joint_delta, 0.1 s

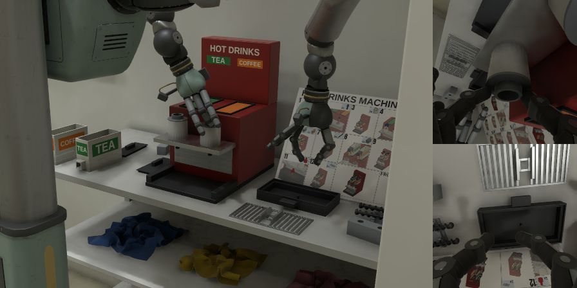R joints 99 48 -125 95 -60 5 43, 524 -320 148, -2 3 -100, -6 100 4, 25, tips 0 -22 145, 23 103 129, 0 21 146, -23 103 129. L joints 97 22 -116 117 -42 -21 32, 475 -44 211, 27 -40 -88, 82 57 0, 35, tips 0 28 145, 23 -84 142, 0 -24 146, -23 -83 143. Torso joints 842. Base. Camera -630 -861 576, 77 56 -30, 59 -81 2

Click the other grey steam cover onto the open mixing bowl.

R500500500500500500500499t500500500i500500500m500500500r500500500 L500500500502500499500508t500504500i500484489m500494500r500486491 B500500500
